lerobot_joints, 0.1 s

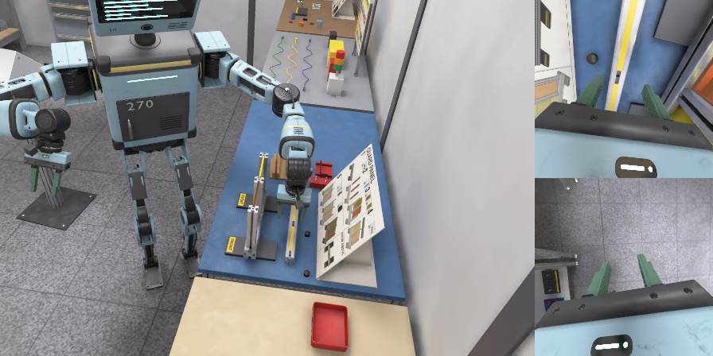R joints 95 74 -73 135 -118 102 75, 407 -386 229, 33 -34 -88, -36 -91 21, 48. L joints 100 38 -98 59 91 -74 -8, 605 349 63, 0 -1 -100, -50 -86 1, 68. Torso joints 465. Base. Camera 1479 -177 1043, -70 34 -63, 39 92 6
{"right_j1.pos": 95.3, "right_j2.pos": 74.5, "right_j3.pos": -73.2, "right_j4.pos": 134.7, "right_j5.pos": -117.7, "right_j6.pos": 101.6, "right_j7.pos": 74.6, "right_grip.pos": 43, "left_j1.pos": 99.5, "left_j2.pos": 37.8, "left_j3.pos": -98.1, "left_j4.pos": 59.2, "left_j5.pos": 91.1, "left_j6.pos": -74.1, "left_j7.pos": -8.5, "left_grip.pos": 62, "t1.pos": 465.1, "forward.pos": 0.0, "left.pos": 0.0, "turn_left.pos": 0.0}

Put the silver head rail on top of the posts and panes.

{"right_j1.pos": 95.3, "right_j2.pos": 74.5, "right_j3.pos": -73.1, "right_j4.pos": 134.7, "right_j5.pos": -117.7, "right_j6.pos": 101.7, "right_j7.pos": 74.6, "right_grip.pos": 43, "left_j1.pos": 97.2, "left_j2.pos": 36.6, "left_j3.pos": -97.8, "left_j4.pos": 56.8, "left_j5.pos": 90.5, "left_j6.pos": -72.2, "left_j7.pos": -9.6, "left_grip.pos": 62, "t1.pos": 465.0, "forward.pos": 0.1, "left.pos": 0.1, "turn_left.pos": 0.0}
